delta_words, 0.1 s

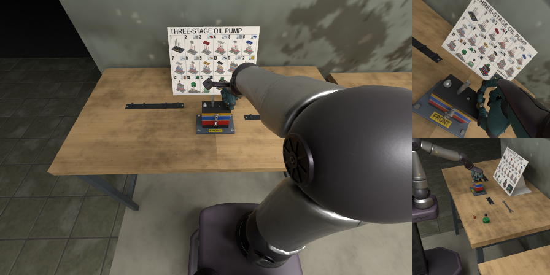R 89 475 492, 0 100 0, -2 0 100, 0, tips 11 35 107, 26 55 108, 7 45 69, -10 42 62, -22 40 56. Camera 595, 0 82 57, 100 0 0

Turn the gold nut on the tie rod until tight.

R left 1 down 1 tipaway 0t506507496i495495496m500500499r500500499l500500500
